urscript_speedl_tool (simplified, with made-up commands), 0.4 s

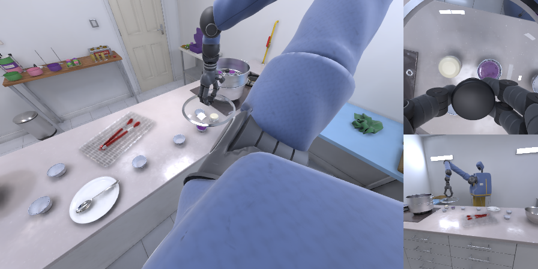R 42 449 666, 1 100 1, -68 1 -73, 28, tips 0 -28 176, 15 23 177, -15 22 178. Base. Head -62 48. Camera 664, 0 75 66, 100 0 0

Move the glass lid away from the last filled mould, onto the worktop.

speedl(in_tool([-0.018, 0.006, 0.000, 0.00, 0.00, 0.00]), a=5)
rq_move(233)
set_thumb([0.000, 0.000, 0.000])
set_index([0.000, 0.000, 0.000])
set_middle([0.000, 0.000, 0.000])
set_base([0.000, 0.000, 0.000])
set_head([0.00, 0.00])
